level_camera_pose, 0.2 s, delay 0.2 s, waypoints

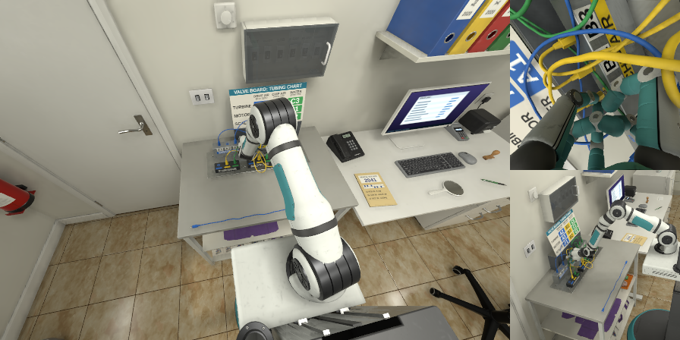R -37 774 790, -1 51 86, -98 18 -12, 14, tips 0 -3 144, 26 -9 108, 16 21 108, -4 14 146, 20 7 93. Base. Camera 1732, 0 81 59, 100 0 0
R491693448499551586402518488014t500500500i500500500m500500500r500500500l500500500 B500500500

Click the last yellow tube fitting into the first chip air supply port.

R490696447513551585402521502000t500514489m500500501r505484491l499500501
